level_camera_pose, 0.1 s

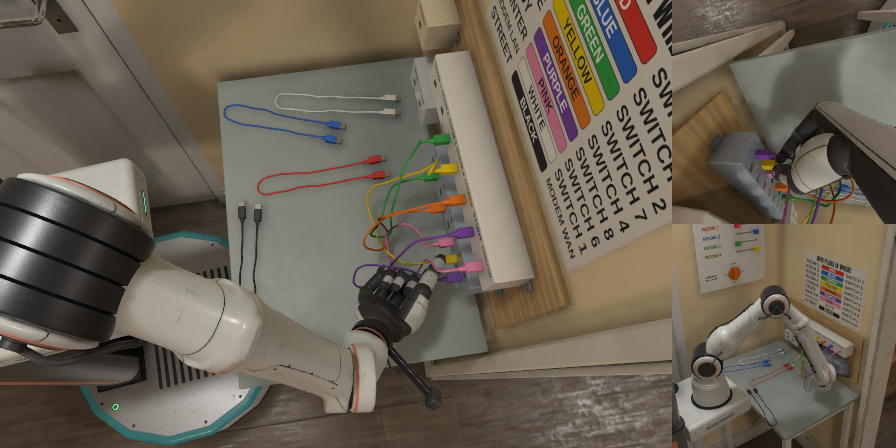R 167 808 196, 62 7 78, -12 99 1, 0, tips 20 54 176, 23 79 178, 9 62 101, -14 58 90, -31 56 81. Camera 920, -1 95 32, 100 1 0
R542702299562507578488599501000t500500500i500500500m500500500r500500500l500500500

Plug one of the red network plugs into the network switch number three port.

R542702299562507578488599501005t501493500i499507500m500499504r500498503l500500502
